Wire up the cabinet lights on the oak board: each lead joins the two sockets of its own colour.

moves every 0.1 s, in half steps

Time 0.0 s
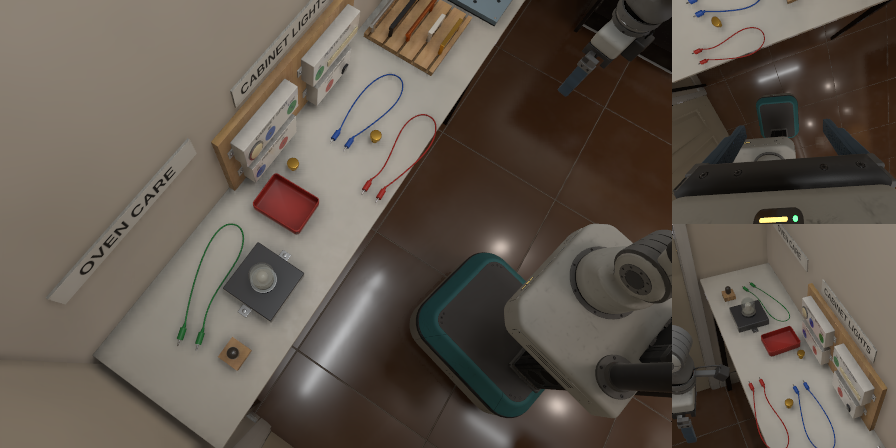C571 R623669383500600501572499569110e667602302

hold
B502500504
B509500513
B518500528
B527501544
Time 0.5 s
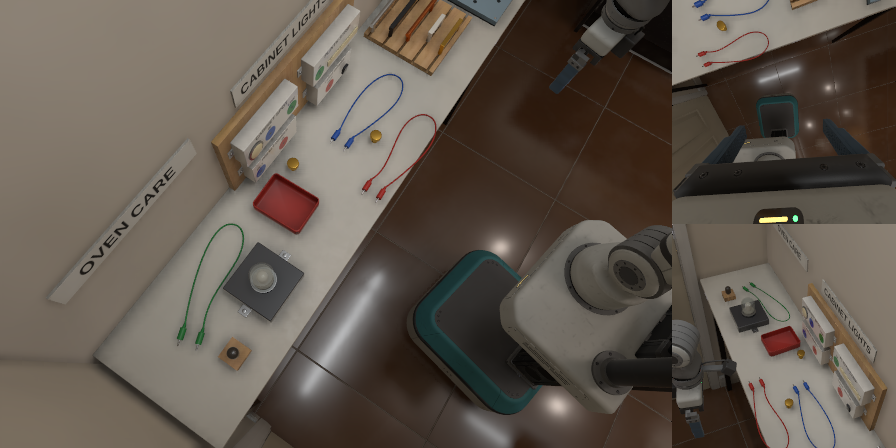C571 R617668385500600501570499571110e664602305

B535501560
R498500499 B542502575
B546503586
B549504595
R503498500 B551506601
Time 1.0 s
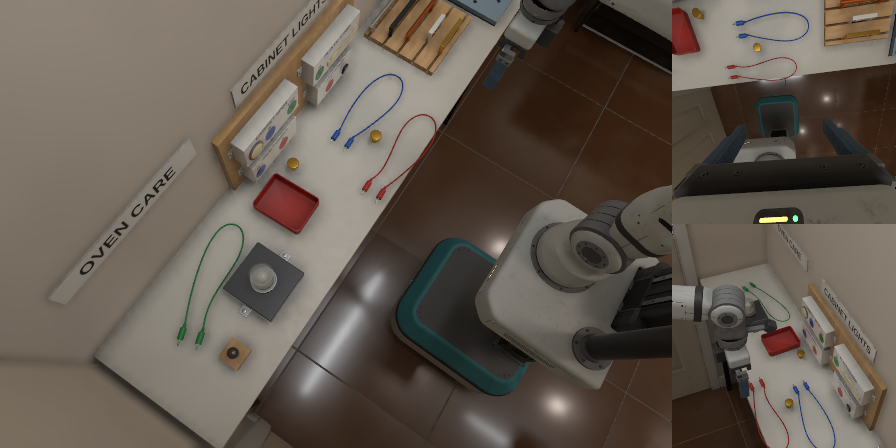C571 R583668386500600501554499584110e646602316

B552508601
R492502497 B546506594
B541507587
B538511565
B530511546
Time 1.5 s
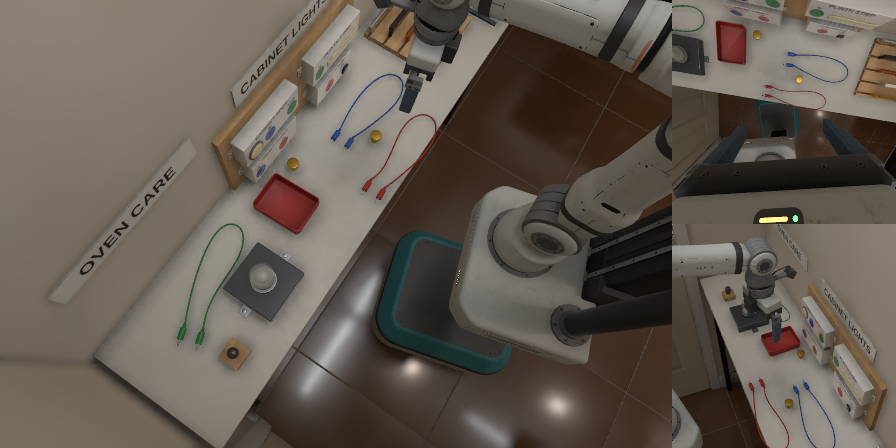C571 R541669372500600501528499596110e622602324

B519509528
R514496508 B510513504
hold
R500500500
hold
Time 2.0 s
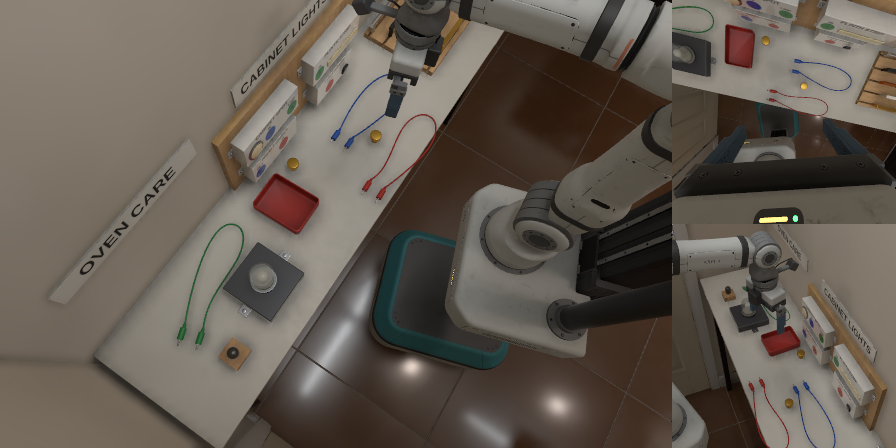C571 R538669372500600501525499597110e617602326

hold
hold
hold
hold
hold
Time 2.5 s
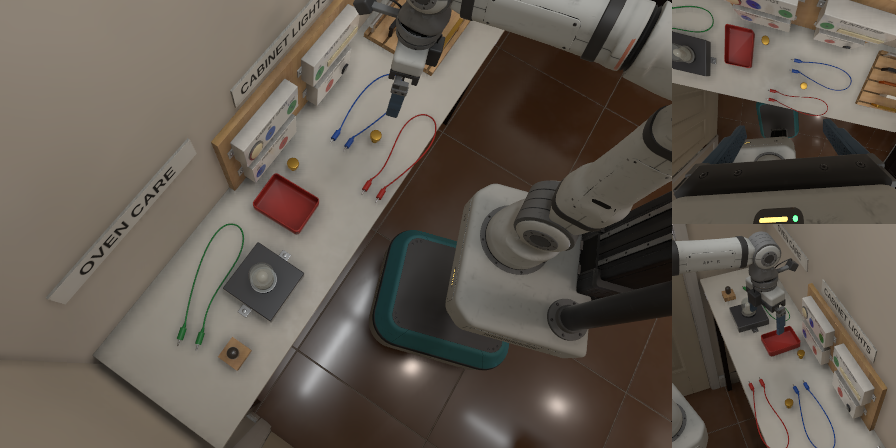C571 R538669372500600501525499597110e618602326

B500500500
R500508500e500508500
R503520500e500522500
R497536500e500536500
R496550502e500542500
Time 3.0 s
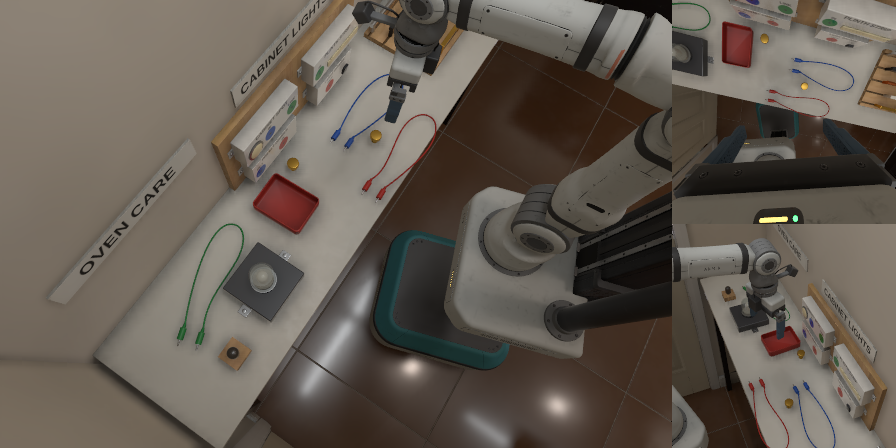C571 R538674372500600501525499597110e618606326

R503554500e500544500
R503548500e500544500
R498542499e500544500
R500540500e500544500
R500542500e500544500
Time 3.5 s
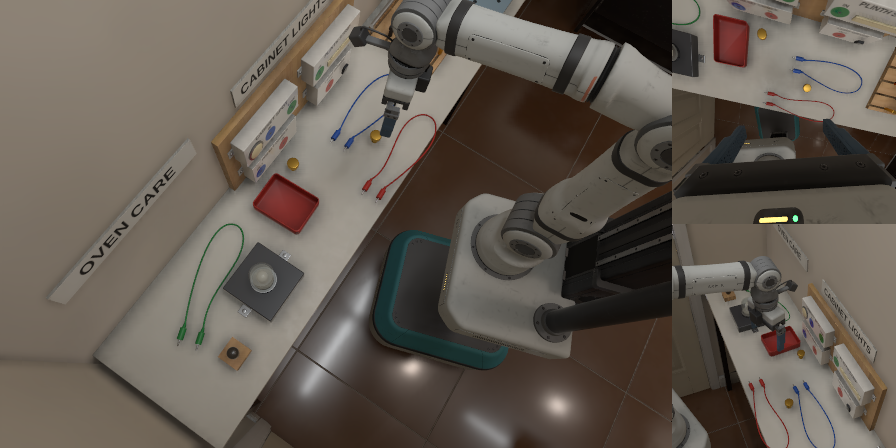C571 R538687372500600501525499597110e617618326

R500542500e500544500
R500536500e500544500
R500524500e501536498
hold
hold
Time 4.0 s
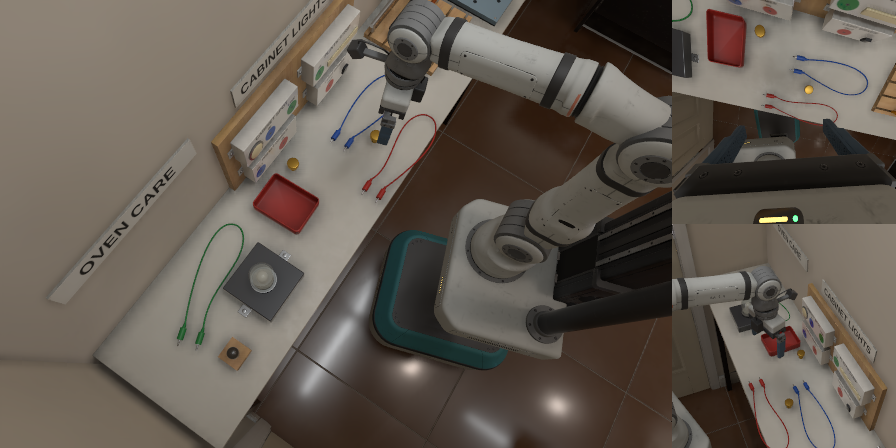C571 R538693372500600501525499597110e618627326

hold
hold
hold
R496510509
R488524521500498500495
R476546530500490503500
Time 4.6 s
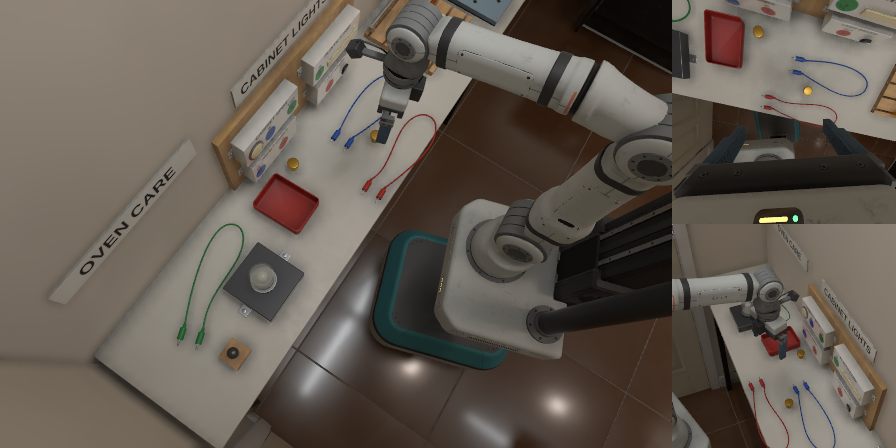C571 R537696374500600501524499597110e616627327

R471562534501480508481
R471564534501464513500
R475558532502452518479
R475554529499444522500
R474550526498442520481
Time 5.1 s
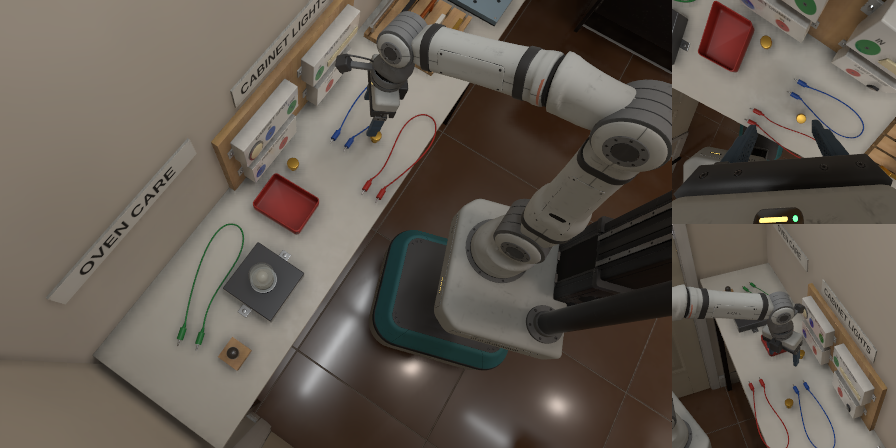C571 R530711382487599499490500599077e609627332

R473552528496442519500
R473552528493442520481
R473552528491444520500
R472552526489444519481
R473554525488442516500
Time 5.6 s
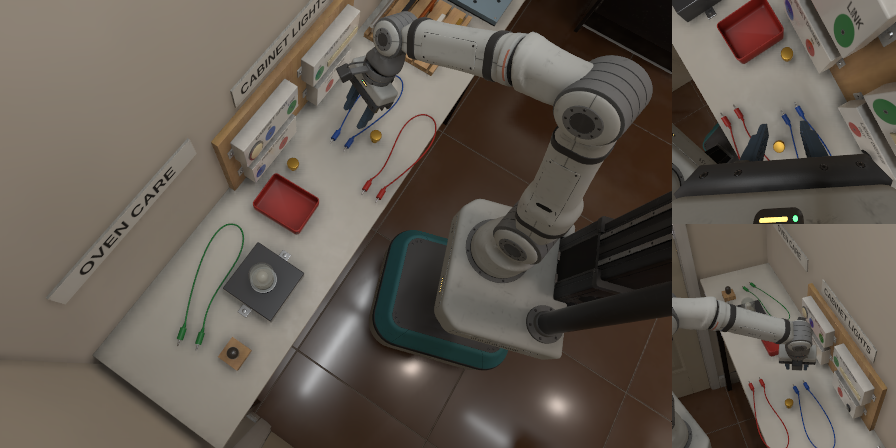C571 R522725389475595481441501581040e598630344

R474554523487442515486
R474558523488450514500
R474562523490460510500
R481556516494476505500
R489544509
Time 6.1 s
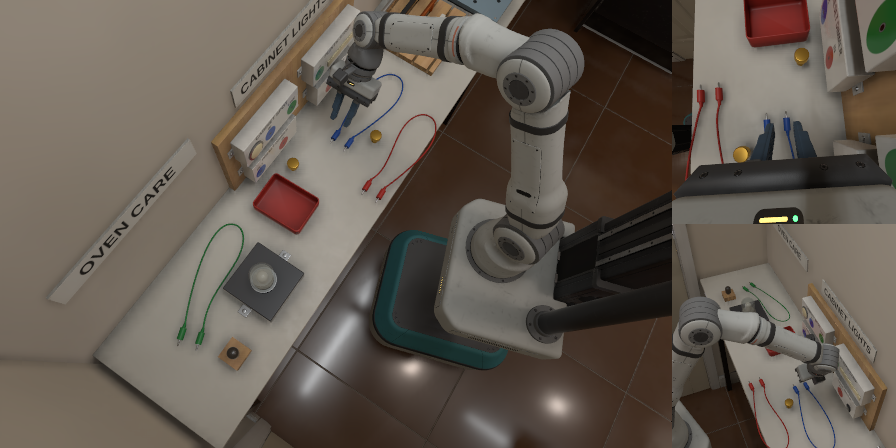C571 R515740395478590462414500551026e584640361

R495526504500498500500
R499516502
R499510502
hold
hold
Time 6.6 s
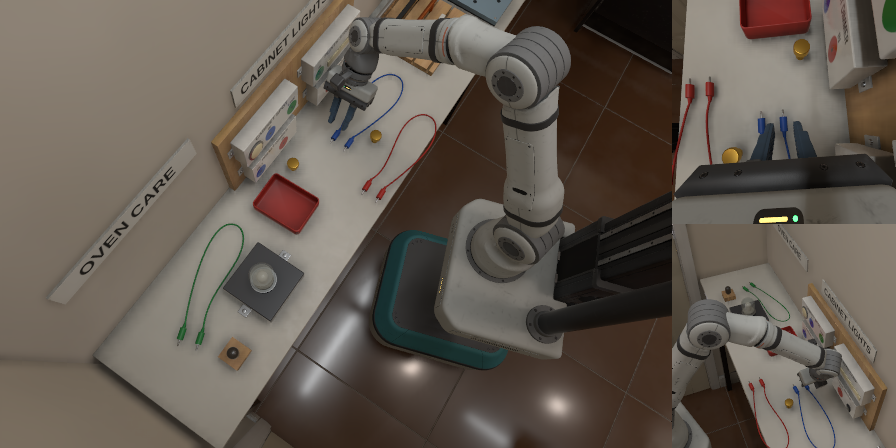C571 R515745396478590462414501550026e581642363

hold
hold
R500512497
R499524494500502500500
R497534493
R499536494
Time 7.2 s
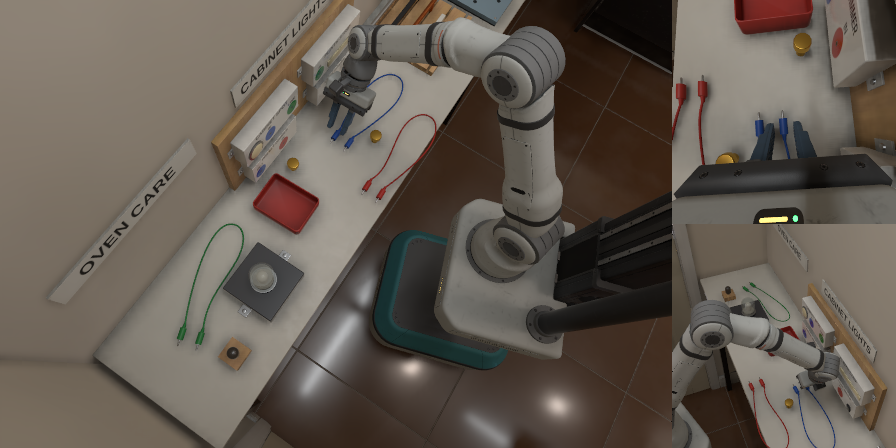C571 R514750395478590462414500551026e580643364

R501534496
R500530497
R498522499
R500514500
hold
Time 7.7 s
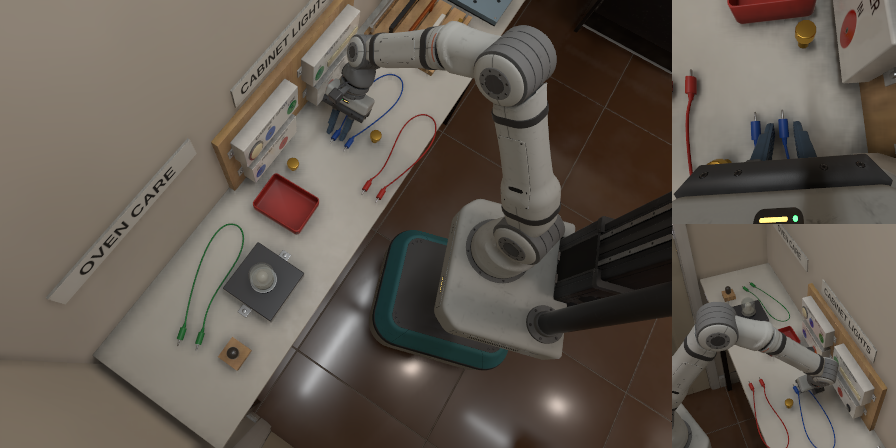C571 R514755394478590462414500551026e578645366

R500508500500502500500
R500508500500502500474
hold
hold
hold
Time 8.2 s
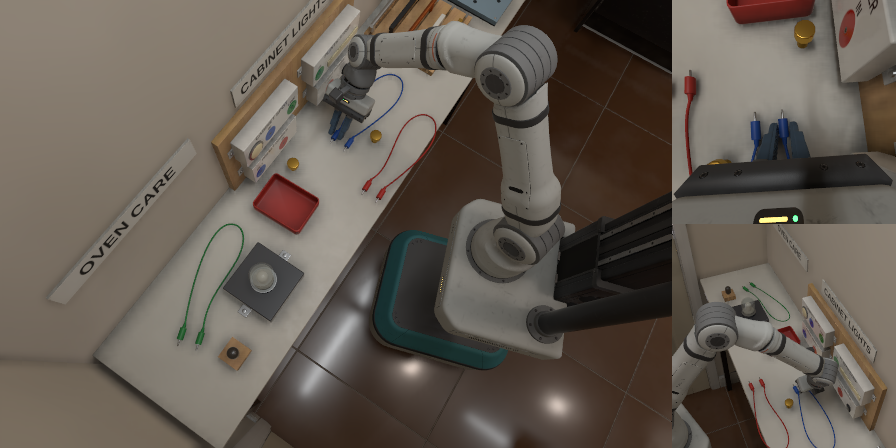C571 R514755394477590462414500552013e578645366

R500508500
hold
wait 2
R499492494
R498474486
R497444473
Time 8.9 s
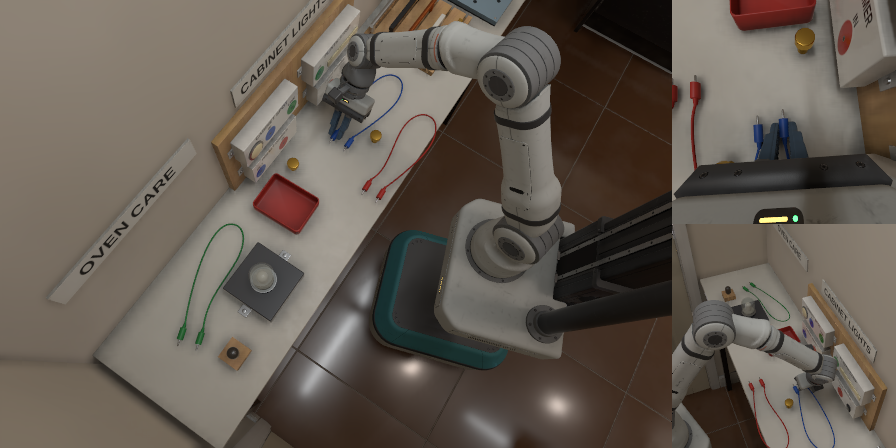C571 R514752392477590462414500552013e579643365

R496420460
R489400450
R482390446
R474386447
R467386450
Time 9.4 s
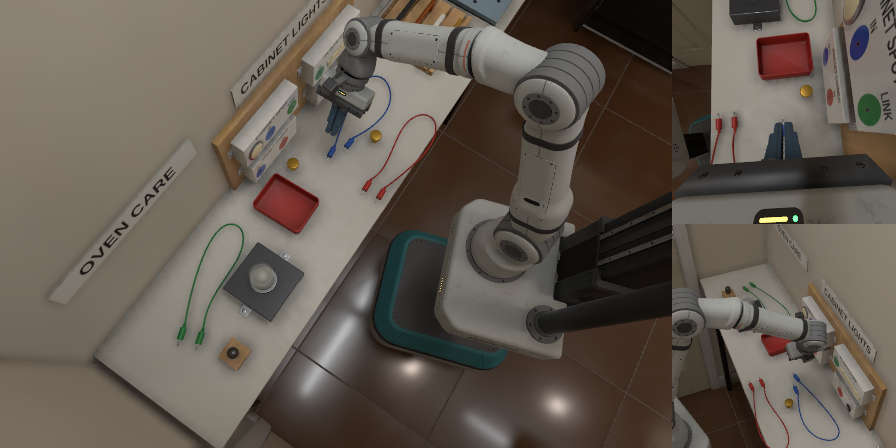C571 R509725379477590463415500552000e588635350

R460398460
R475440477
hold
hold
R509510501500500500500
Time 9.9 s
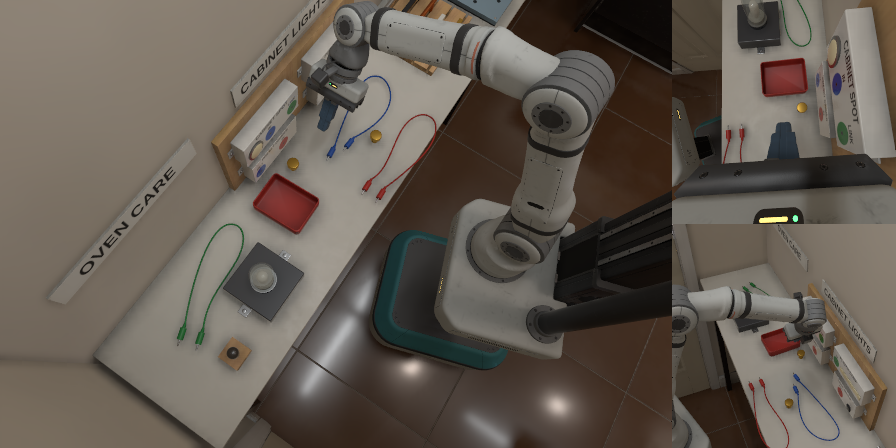C571 R505714375477590463415500552000e590633346

R518522503500500500510
R527542504500498500507
R531562507500494500518
R531576515500488500500
R524582524500484500514
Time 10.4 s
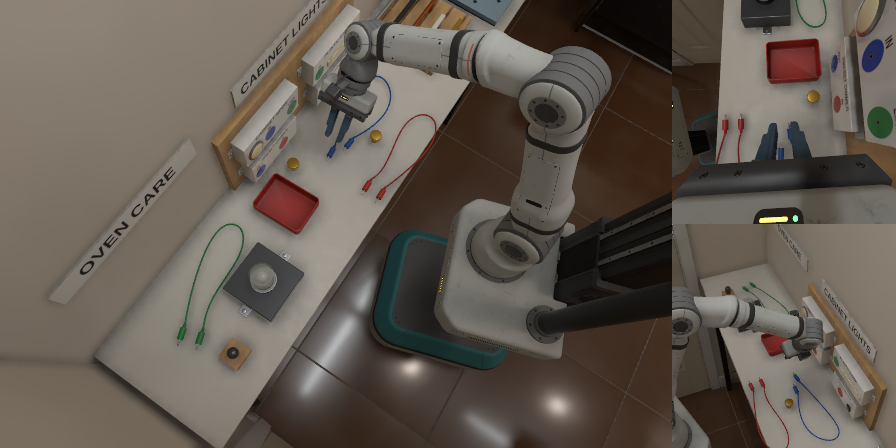C571 R512729377480590461411500547022e589634348

R511580530500484500500
R501572530500488500500
R495554524
R495538514
R498522506
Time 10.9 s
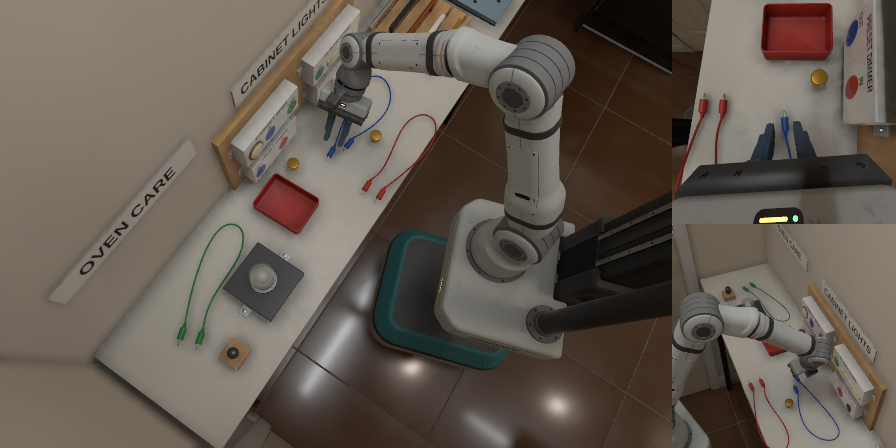C571 R512744383482590460408500540026e581639358

R499514502
hold
R500504500
hold
hold
hold
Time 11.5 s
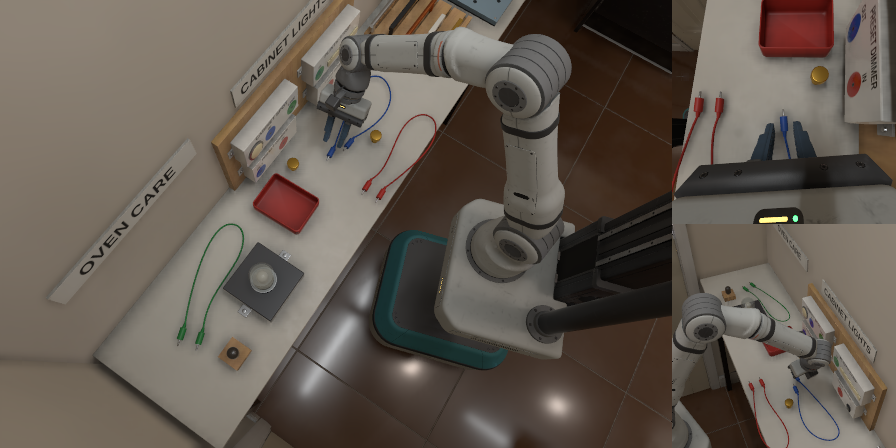C571 R512745384482590460408500540026e580640358

R498516496
R497532493500502500500
R497542493
R498540496
R498532499
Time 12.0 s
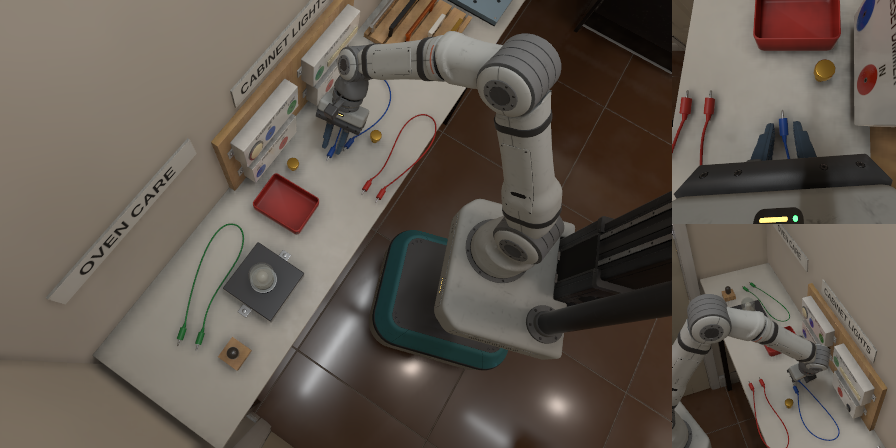C571 R512753382482590460409500541026e577642360

R500522500
R500510500
hold
R501506498500500500474
hold
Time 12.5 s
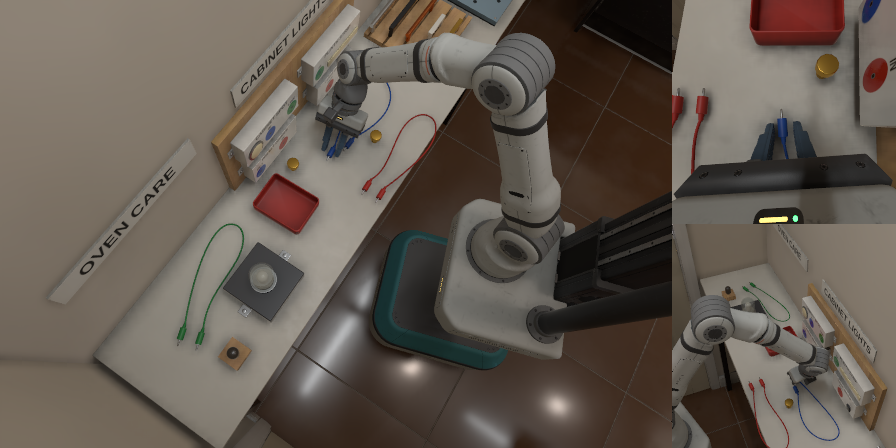C571 R511755382481590460409500541026e576643361

hold
hold
hold
hold
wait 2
R499488494
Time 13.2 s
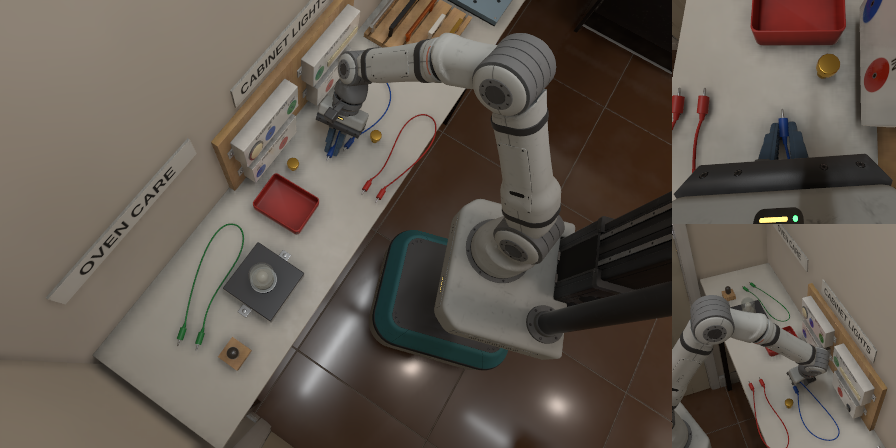C571 R512755382482590460409500541013e576643361

R498470489
R499440477
R496414468
R487388459
R476372458
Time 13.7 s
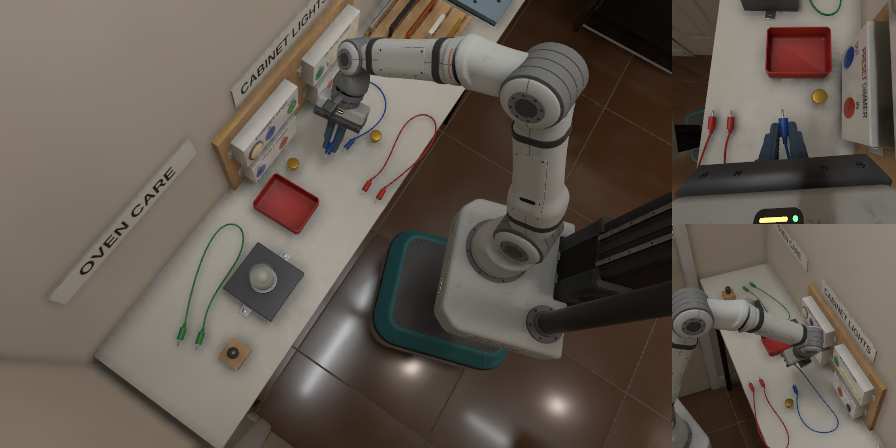C571 R510734375481590460409499541013e584637352

R457368464
R438376476
R432398486498500499500
R432422489498502499500
R440452487499512502500
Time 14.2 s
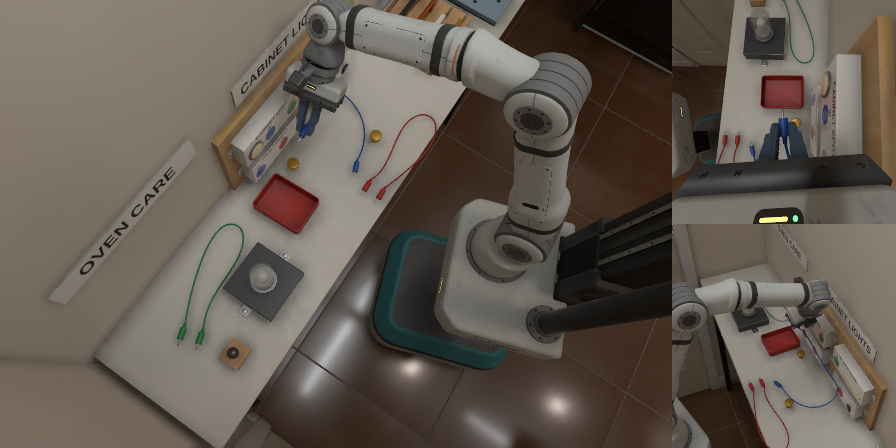C571 R494707369482590461410500543013e583635347

R450476484499524502500
R467502477500538500500
R481524472500550500500
R494540467500564500500
R503550465500574500500
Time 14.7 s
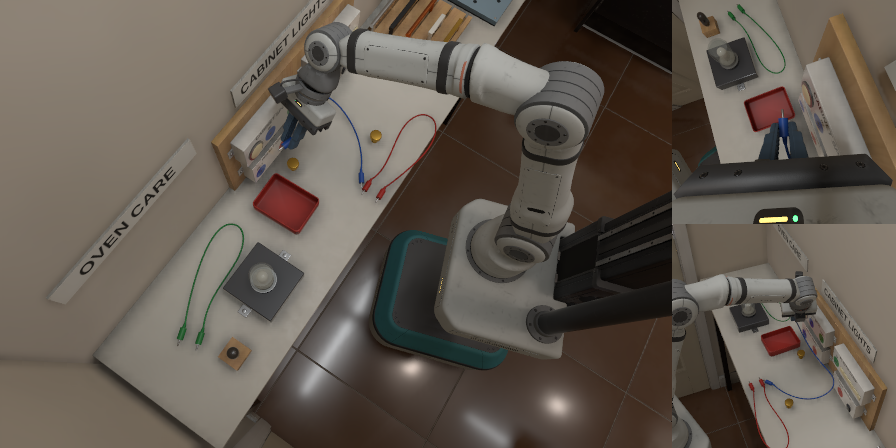C571 R488712362466590472437500578013e586633342

R507556466501580498500
R507556469501580498500
R510556473500578500500
R509554477500574500500
R507550480500568500500
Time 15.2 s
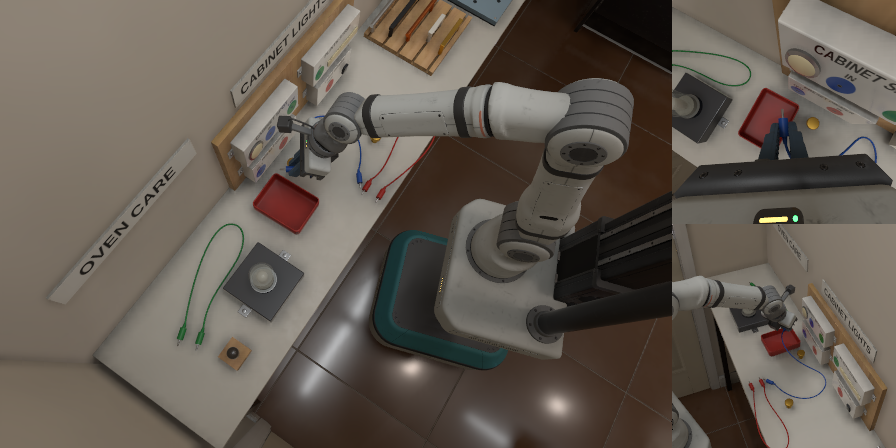C571 R490727355456590501502500600013e594630333

R503546482500562500500
R500548486500560500500
R495558489500560500500
R489566495500556500500
R482558505500538500500
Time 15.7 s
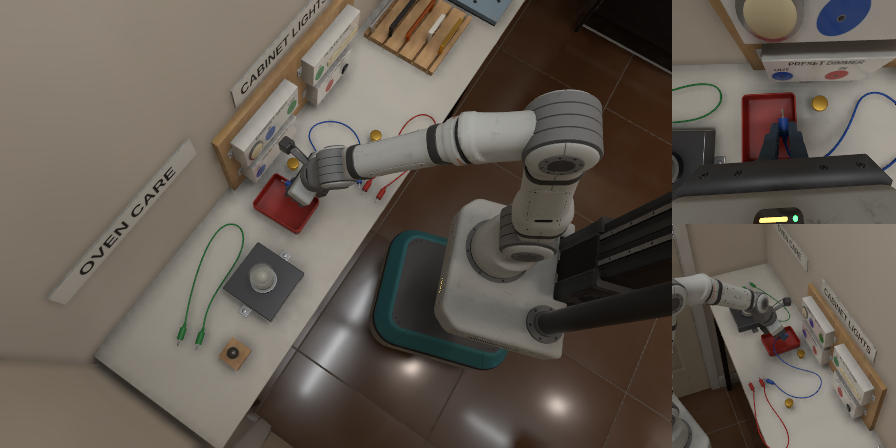C571 R488741352462590522551500586013e585632330

R476542513
R481522513500504500500
R486508510
R492500504
R495500504
